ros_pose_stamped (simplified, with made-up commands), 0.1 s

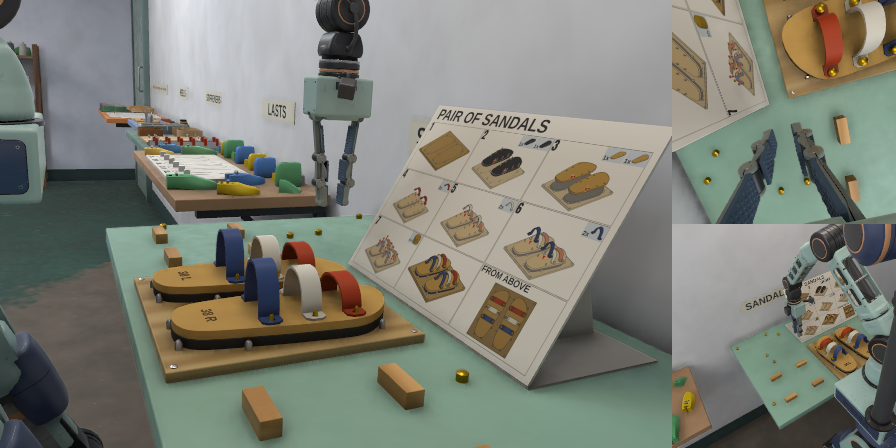R 518 53 113, 0 0 -100, -100 1 0, 24. Base. Camera 122 -788 283, 42 88 -23, 91 -42 5
pose: {position: {x: 0.5178, y: 0.0526, z: 0.1128}, orientation: {x: 0.704, y: -0.711, z: -0.001, w: 0.003}}
gripper: {position: 0.0240}
base: {forward: 0.0000, left: 0.0000, turn_left: 0.000}

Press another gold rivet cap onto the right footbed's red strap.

pose: {position: {x: 0.5567, y: 0.0816, z: 0.1048}, orientation: {x: 0.704, y: -0.710, z: -0.001, w: -0.001}}
